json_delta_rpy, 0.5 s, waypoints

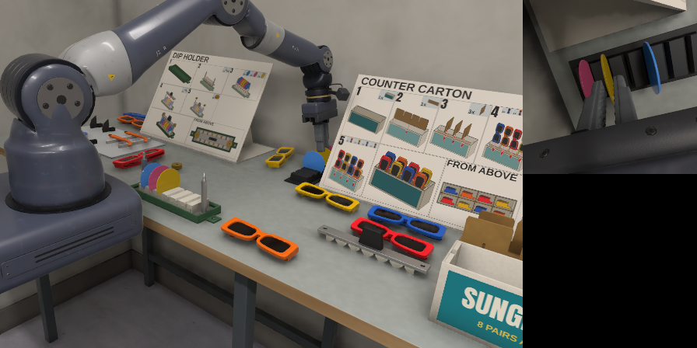R 696 -150 871, 1 -21 -98, -100 -4 0, 12. Base. Camera -250 -661 1180, 75 56 -35, 62 -79 5

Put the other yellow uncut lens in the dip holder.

{"arm": {"position": {"x": 0.0, "y": 0.0, "z": -14.0}, "rotation": {"roll": 0.0, "pitch": -0.1, "yaw": 0.0}}, "base": {"forward": -0.1, "left": -0.2, "turn_left": 0.0}}
